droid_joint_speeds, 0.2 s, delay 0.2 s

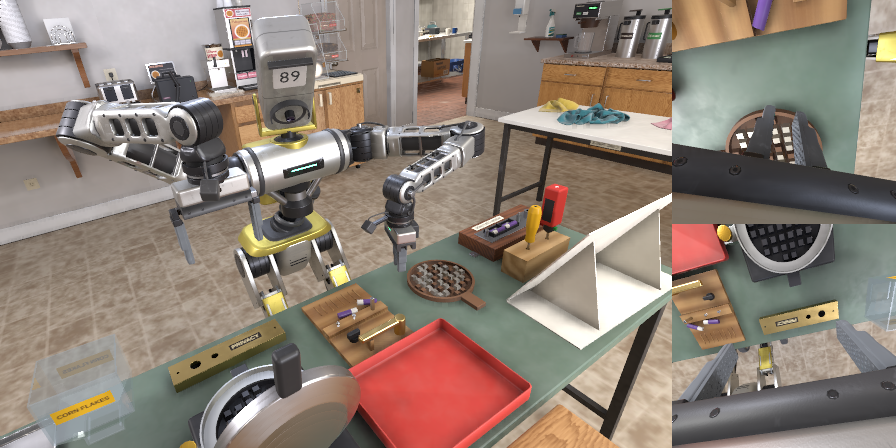R joints -19 132 37 100 -49 93 -148, 384 -295 336, 0 0 -100, 0 -100 0, 110. L joints 95 43 -102 127 88 -81 -29, 333 133 88, 0 1 -100, -93 38 0, 21. Torso joints 310. Base. Camera 994 -418 671, -77 43 -47, 52 85 -8

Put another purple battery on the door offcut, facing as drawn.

[0.00, 0.00, 0.00, 0.01, 0.00, -0.01, 0.01, 0.00, -0.20, -0.76, 0.02, -0.46, -0.12, 0.05, 0.13, 0.81, 0.002, 0.000, 0.000, 0.00]
